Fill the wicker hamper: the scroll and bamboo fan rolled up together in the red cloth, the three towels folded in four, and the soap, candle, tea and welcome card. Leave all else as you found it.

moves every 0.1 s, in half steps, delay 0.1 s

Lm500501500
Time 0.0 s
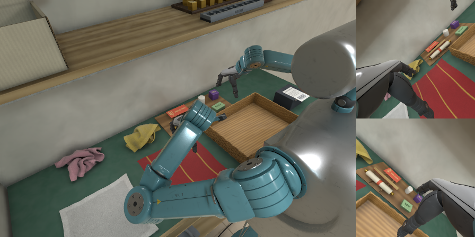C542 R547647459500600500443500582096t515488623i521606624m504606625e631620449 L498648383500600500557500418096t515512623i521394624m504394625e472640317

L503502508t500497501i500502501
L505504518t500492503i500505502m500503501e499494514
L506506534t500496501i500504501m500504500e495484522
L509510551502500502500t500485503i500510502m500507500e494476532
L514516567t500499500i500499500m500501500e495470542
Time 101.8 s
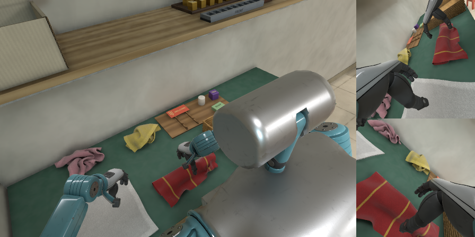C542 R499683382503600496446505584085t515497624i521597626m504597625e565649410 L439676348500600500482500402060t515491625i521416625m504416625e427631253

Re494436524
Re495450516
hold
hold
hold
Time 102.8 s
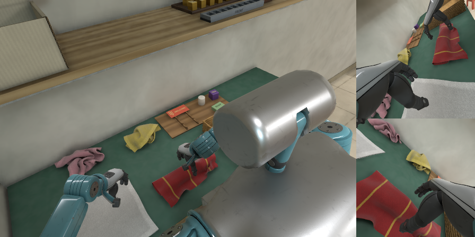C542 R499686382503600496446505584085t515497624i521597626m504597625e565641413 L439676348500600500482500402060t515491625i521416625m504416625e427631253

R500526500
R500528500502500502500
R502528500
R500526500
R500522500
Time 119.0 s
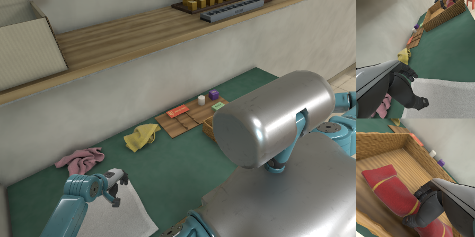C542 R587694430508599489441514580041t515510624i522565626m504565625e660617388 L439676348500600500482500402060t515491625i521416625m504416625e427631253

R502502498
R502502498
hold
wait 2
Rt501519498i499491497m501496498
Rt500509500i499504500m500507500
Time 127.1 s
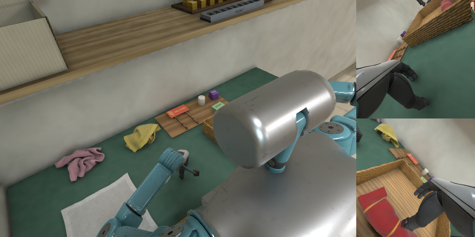C542 R579671434504600496432505573072t515503625i521591625m504591626e660616388 L497696386500600501482501402059t516490624i521416625m504415625e449669309

L544500531
L544500531
L544500529
L540500527
L534500524
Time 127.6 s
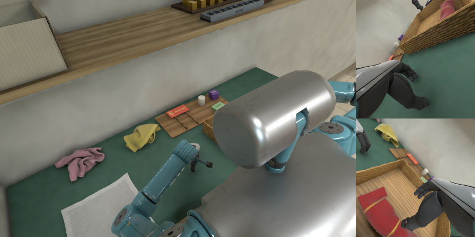C542 R579671434504600496432505573072t515503625i521591625m504591626e660616388 L509696394500600501482501402059t516490624i521416625m504415625e458670319

L523498517
L517498511
L508500505
hold
hold
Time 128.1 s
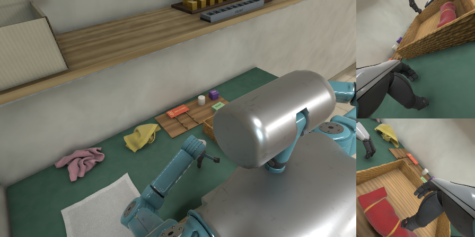C542 R579671434504600496432505573072t515503625i521591625m504591626e660616388 L513696398499600501482501402059t516490624i521416625m504415625e462670322

L491492493
L481482485
L464472476
L450468465e454486473
L437474454e443486456
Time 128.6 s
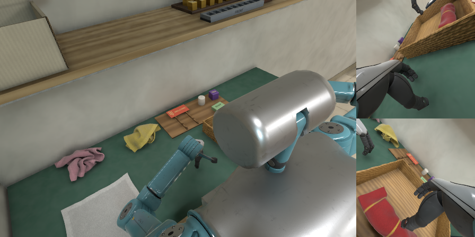C542 R579671434504600496432505573072t515503625i521591625m504591626e660616388 L508692394500600501482501402059t516490624i521416625m504415625e455668318

L424486447
L418496443
L414498441
L412498440
L410498438
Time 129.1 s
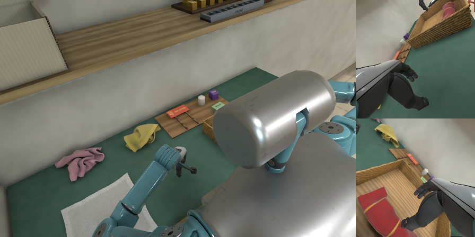C542 R579671434504600496432505573072t515503625i521591625m504591626e660616388 L488689379500600502482501402059t516490624i521416625m504415625e440665297

L410500438
L410500438
L412500440
L412500440
L412500442
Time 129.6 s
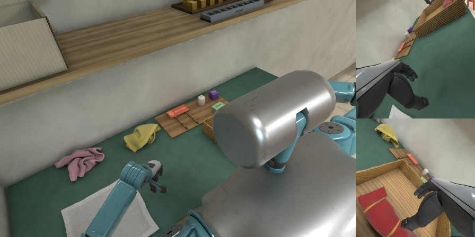C542 R579671434503600496432505573072t515503625i521591625m504591626e660616388 L464688362500600502482501402059t516490624i521416625m504415625e430653270

L416502445
L429508453
L441514462
L458520473
L473520482
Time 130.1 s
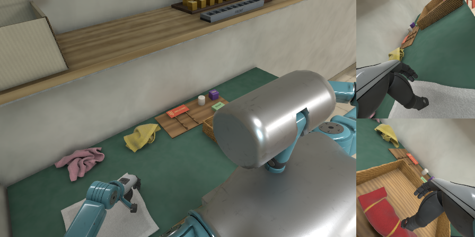C542 R579671434504600496432505573072t515503625i521591625m504591626e660616388 L446690350500600501482501402059t516490624i521416625m504416625e429640255

L487514491
hold
L500500500
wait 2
L500502500
L500506500
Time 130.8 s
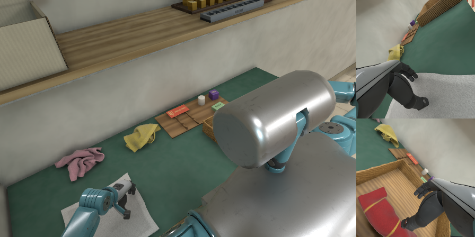C542 R579671434504600496432505573072t515503625i521591625m504591626e660616388 L443693348500600501482501402059t516490624i521416625m504415625e429638253

L502510500
L502512500
L500512500
L500512500
L500510500
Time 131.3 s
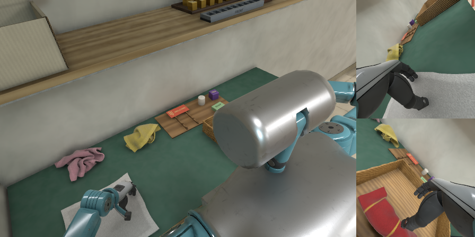C542 R579671434504600496432505573072t515503625i521591625m504591626e660616388 L443695348500600501482501402059t516490624i521416625m504415625e429639253

L500508500
hold
hold
L502504502i501500501
L506504504t499501501
L511504507
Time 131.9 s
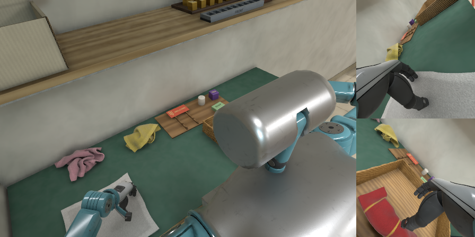C542 R579671434504600496432505573072t515503625i521591625m504591626e660616388 L443696348499600501482501402059t515491624i521416625m504416625e429640253

L517504509i501498500
L523504513500500498500t501498500
L527504516t502496500i500502500m500501500
L527504518t503487499i500507499m500504499
L527504518t503479498i500512498m500507499
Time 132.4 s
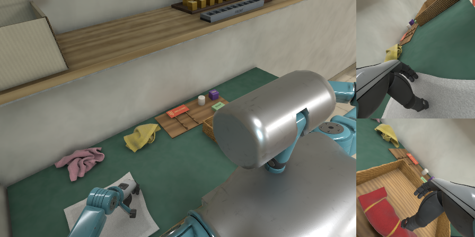C542 R579671434504600496432505573072t515503625i521591625m504591626e660616388 L447696351500600501482501402059t513493625i521419626m504418625e430645257

L527504516t503482499
L525504516t502488499i500506500m500506500e501516520
L525504514t502495500i500503501m500505501e501512518
L521504513t502497500
L517504509t502498500m500503501
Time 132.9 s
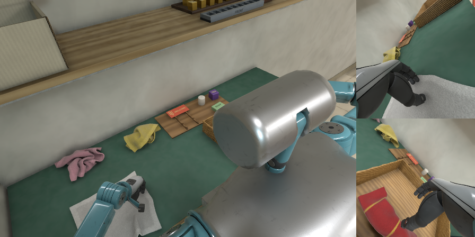C542 R579671434504600496432505573072t515503625i521591625m504591626e660615388 L453696355499600501482501402034t513479624i521432624m504428624e430648261

L514504507i500500501m500502500
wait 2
Lm500501501
Lt502498500
R500500500t500501500i500499500m500498499
R496500496500496500500t500503500i500497500m500499499 L504502500t502501500i501494500m500496500
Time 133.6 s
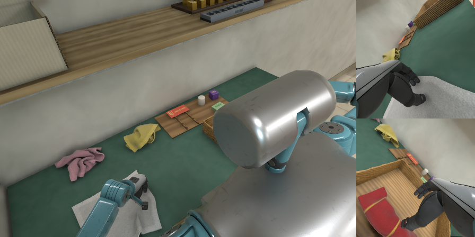C542 R579671434504600496432505573072t515503625i521590625m504591626e660615388 L454696356500600501482501402032t513480624i520434625m504432625e430649262

R489498493500490500500t500501500m500498500 L504498500t502499500m501497500
R479496485502484502500t500502500 L504492500t502505500i501488500m501490500
R473494480502478504500t500504500i500497500m500497500 L502488502t502500500i500494500m500495500
R464494472502472504500i500497500m500495500 L498482502t501504500i500493500m500493500
R458492467502470504500i500497500m500499500 L498480502t501500500i500499500m500499500
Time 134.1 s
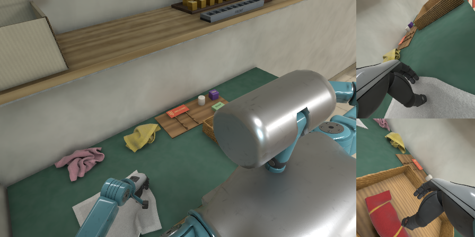C542 R574670430503600498423503564065t515507625i521587625m504588625e659616389 L455694356500600501482501402043t515482624i521424625m504424625e430649263

R451494463502468504500t500501500i500498500m500498500 L498480502t500501500
R451496461502468502500t500504500i500495500m500495500 L498482504t500498500i500502500m500503500
R449496459500470502500i500495500 L496484504t500497500i500501500m500501500
R447498457500472502500t500504500i500495500m500495500 L496488506t500494500i500502500
R445500453500474502500t500504500i500496500m500495500 L496492506t500497500i500503500m500503500
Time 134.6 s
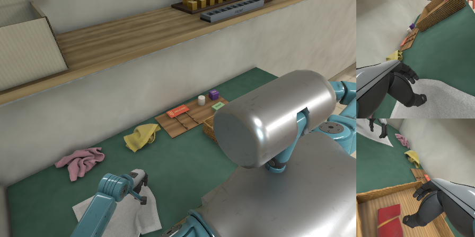C542 R560668419500600500407500537054t515512625i521580625m504581625e653618397 L454689357500600501482501402041t515480624i521424625m504424625e429647264

R443500452500474500500t500504500i500495500m500495500 L496492506500502500500t500498500i500502500m500502500
R441500450500474500500t500504500m500496500e453508547 L495492508500504500500
R438502448500474500500t500504500i500496500m500496500 L495494510500504500500t500498500i500504500m500504500
R436502444500474500500t500504500 L495496512500504500500i500501500m500501500
R434504440498474500500t500501500i500499500m500499500 L495494514500506500500t500499500m500501500
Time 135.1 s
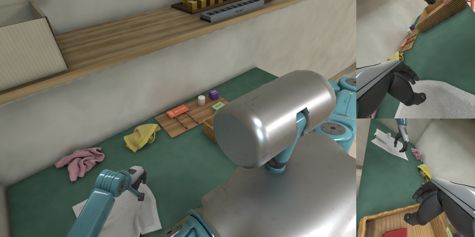C542 R544668405501600500401501514042t515517625i521574625m505575625e640621410 L453687360500600501479501402034t515478624i521428625m504428625e429648267

R432504438498474500500t500505499i500496499m500498499 L493494516500508500500t500501500
R432506436500476500500t500504500i500496500m500496500e413512546 L491496517498508500500t500497500i500502500m500502500
R432506436500476502500t500505500e406512538 L491496519498508500500t500499500i500501500
R430506434500478502500i500499500m500499500e402508534 L493496518500508500500t500496500i500504500m500505500
R430506434498480500500t500501500i500499500m500498500e400512529 L491496519500508500500i500504500
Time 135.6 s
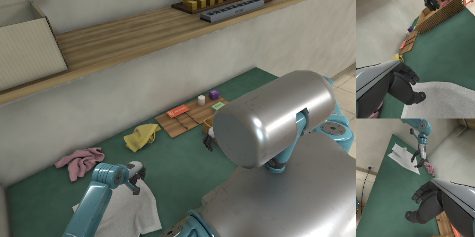C542 R528670389500600500400500493033t516522624i521570625m505571625e621624419 L451686364500600500473500404032t516476624i521429625m504430625e428649271

R432506434500480500500t500501500m500499500 L491498517500508500500t500496500m500504500
R434508434500482502500t500504499i500497500m500498500 L491498517500508500500t500501500i500501500m500499500
R434508434500484502500t499504500i500497500m500496500 L493500516500508500500t500497500i500501500m500501500
R436508436500486500500t500503500i500499500m500499500 L491500517500506500500t499499500m500502500
R436508436500486500500t499500500i500499500m500499500 L491500517500506500500t500499500i500500501m500501500
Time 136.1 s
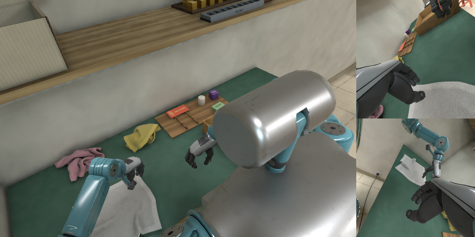C542 R508672370501600500403501476026t515527624i521567625m505568625e587628422 L448686369500600500465500406024t515472624i521433625m504434625e428650277

R436508434498488502500i501500500e407506482 L493500514500506500500t500496499i500503500m500502500
R433510432498488502500t500503500i500498500m500498500 L495500514500506500500t500497500i500504500m500503500
R433514432500488500500t500501500i500499500 L493502514t500498500i500502500m500501500
R433516430500488500500t500504500i500496500m500495500 L493502514502504502500t500497500i500502500m500501500
R435518430500490502500t500500501i500501500m499500500 L493504512502506502500t500501500i500501500
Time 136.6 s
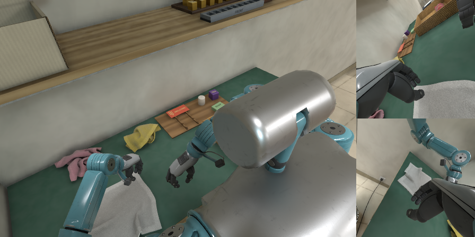C542 R491675352501600500406501465022t515528624i521566625m505566625e562631414 L446686373500600500461500408018t515469624i521435625m504436625e429651281

R437520432500492502500t500504499i500498499m500499499 L493504512500506500500t500498499i500503499m500502499
R442524434500492502500t500501500i500499500m500498500 L493504514t500500501i500502500m500502500
R446526437500492502500t500502499i500500501m500499500 L493506516500504500500t500499500m500501500
R450530443t500503499i500499500m500499500e449514451 L491508517t500497500i500502500
R457534451500498500500t500502500i500497500m500498500e457518453 L489510519t500499500i500501500m500501500
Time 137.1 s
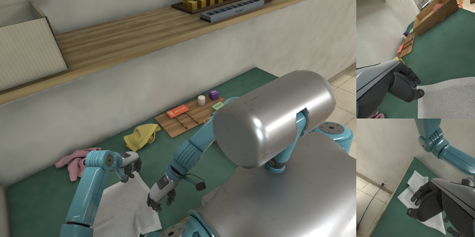C542 R476682335500600501409501459018t515531624i521565625m504564625e544635401 L444688377500600500457500410014t516468624i521438625m504438625e429651286

R467540460i500498499m500499500e475542458 L489514519t500497500i500502500
R478546469t500502500i500498500m500499500e488552465 L491520519t499501500i500499500
R487540481t500498500i500501500e496540474 L493520514i500499500
R491530489t500502500i500498500m500499500e501532482 L493516511i500499500
R496516494t500499501i500499501 L496508506
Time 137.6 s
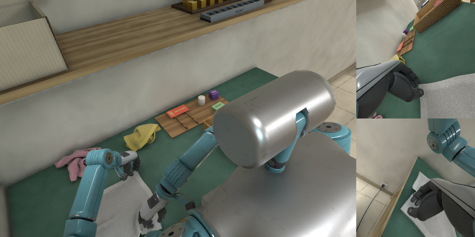C542 R470691327501600500409501458015t515532624i521563625m504562625e540643392 L442692380500600500457500410013t515467624i521438625m504439625e430653289

Rt500501500i500499500 L500504502
Rt500504499i500498499m500498500
Rt500499500i500499500m500500501
Ri500501500
R498500500t500498501i500501501m500501500 L500500498
R496502498 L500502494
R494504496 L499506490
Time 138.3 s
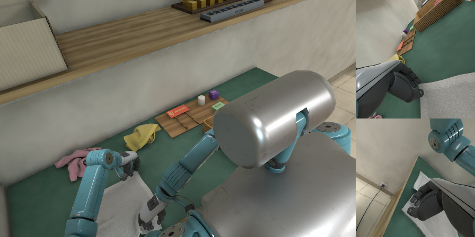C542 R469693327501600500409501459014t515532624i521561625m504562625e540646391 L442693381500600500457500410014t515468624i521438625m504439625e430653289

R494506496 L499508488
R494508498 L499508490
R496510498 L500510494
R498512500 L500512496
R500512500e508520493 L500512498
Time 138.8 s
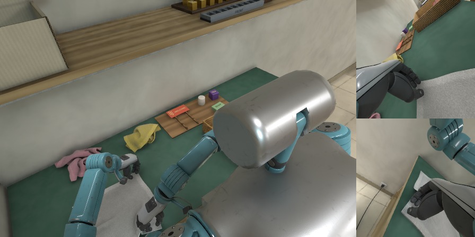C542 R468695326501600500409501458014t515533624i521561626m504562625e540647389 L442695378500600500457500410014t515468624i521438625m504439625e431654287

R500510500e510526493 L500510500
R500506500e508522493 L500508500
R500506500500500500500
hold
Lt500500501
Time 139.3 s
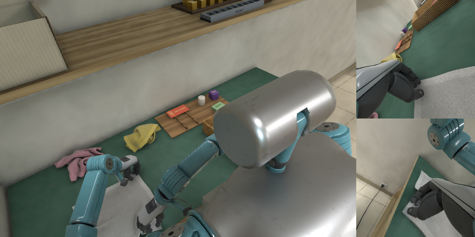C542 R468696326500600500409500458014t515532625i521561626m504561625e541651388 L442696378500600501457500410014t515468624i521439625m504439625e431654286

Lm499499501
R500506502 Lt501500501
R504506504 L502504502
R509506507m499500501 L504504506t501500500
R517506513t500499500 L511506509i500499501
R523506521i500499499 L517506515m500498501
R530506526 L523504521t501497499
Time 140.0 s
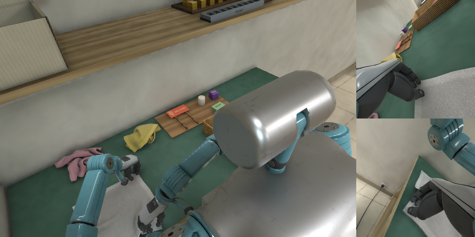C542 R469696327500600500409500458014t515534624i521563626m504563626e542651390 L442696379500600500458500409016t515470625i521439625m504439625e431655287

R534506530t500498500m500497499 L526506522m501498501
R536506530t500497500m501496499 L528506524t502494498
R536506530 L528504524t502494498i500498500
R536506530i500499500m501496499 L528504524t503494498i500497500m500497500
R536506530i500500499 L528504522t502495499
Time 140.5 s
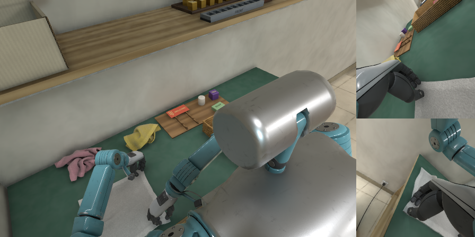C542 R478696334499600500409499458015t515532624i521562625m504563626e551652398 L448696385500600500457500410013t515468624i521440625m504440625e433656294

R536506530t500504499i500498499m500496498 L528504522
R536506530 L528504522t501500500i500498501m500498501
R532504526 L523504521t500498500i500502500m500501501
R528504522 L521504517m500501500
R521504517 L515504513i500502499m500501500
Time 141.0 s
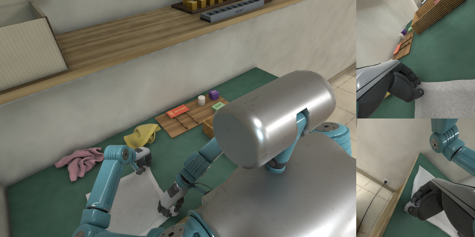C542 R486696340500600500409500458010t516536623i521561624m504561625e559653404 L454696390500600500457500410011t515467624i521442625m504440625e435657299

R515504511 L513504509
L508504505i500499500
R504504504 Lt501497499i500498501
Lt501498499
Lt501498500m500499501
R504504504 L504504504
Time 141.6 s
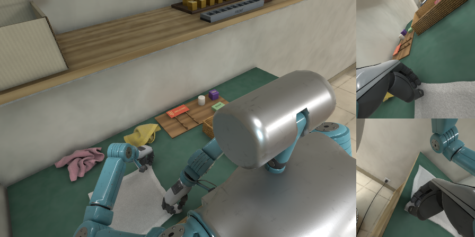C542 R488696342500600500409500458009t515537623i521561624m504561625e560653405 L455696391499600500457500410011t514468624i521443624m504441624e436658300

R509504507 L508504505t501498500
R515504511 L515504511
R523504519 L525504516
R532504524e532492522 L534504524
R540504529 L542504529
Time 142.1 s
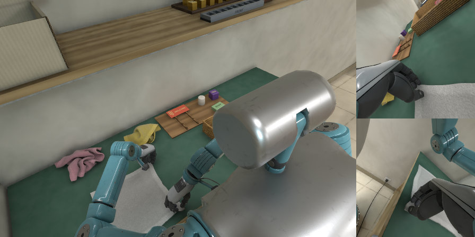C542 R491696344500600500409500458009t515537623i521561624m504561625e563653407 L458696394500600500457500410014t513470625i521442625m504441625e437658302

R546504533 L548504533
R549502537 L548504535
R549502537 L550504535
R549504537 L550504535
R549504537m500499500 L550504535
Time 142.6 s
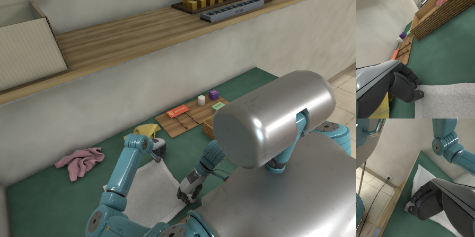C542 R503696353500600500409500458009t515537623i521561624m504561625e576651413 L470696402499600500457500410014t513471625i521442625m504441625e442659311

R549502537 L550504535
R549502537 L548504535
R549504537 L550504535
R548504535 L550504535
R548504535e563476510 L550504535
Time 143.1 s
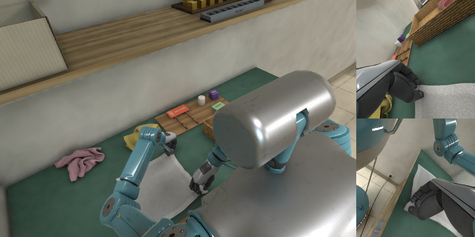C542 R514696362500600500409500458009t515537623i521561624m504561625e592648417 L481696411499600500457500410014t513471625i521442625m504441625e449659321

R549504537 L548504535
R549504537 L550504535
R551504537 L551504537
R551502537 L551504537e534488536
R549502537 L550504535
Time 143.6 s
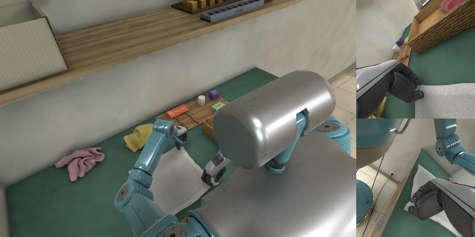C542 R528696372500600500409500458009t515537623i521561624m504561625e612641418 L494696421499600500457500410014t513471625i521442625m504441625e459657333

R542504531 L544504531
R536504528 L538504526
R527504520 L527504518
R519504515 L521504515
R513504509
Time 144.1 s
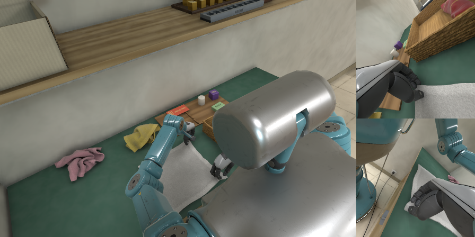C542 R535696377500600500409500458009t515537623i521561624m504561625e622637416 L502696426499600500457500410015t513471625i521442625m504441625e466655339

hold
hold
hold
R500492506 L504492500
R499478508 L502480498
R493470512 L495470492
